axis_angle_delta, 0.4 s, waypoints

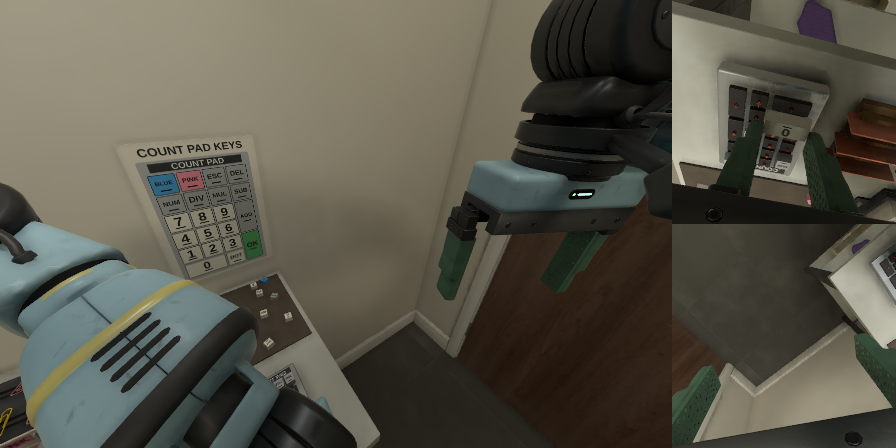R 385 -197 305, 0 0 -100, 0 100 0, 110. L 347 55 61, 33 18 -93, -47 88 0, 34. Base. Camera 225 -8 471, 87 -8 -49, -9 -100 0

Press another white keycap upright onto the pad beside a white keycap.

right position: 0.0 0.0 0.0
left position: -0.2 0.2 -1.0; rotation: 0.02 -0.99 0.11 0.5; gripper: 3.1
base: 0.0 0.0 0.0
